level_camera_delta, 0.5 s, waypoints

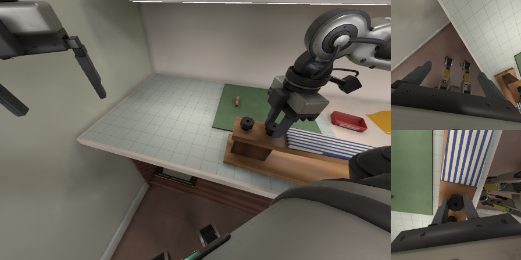R 213 253 250, 0 100 0, 9 0 -100, 34. L -235 127 199, 0 100 0, 90 0 43, 110. Base. Camera 396, 0 72 69, 100 0 0

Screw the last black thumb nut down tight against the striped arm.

R500503500499629500490 L500500500 B500500500
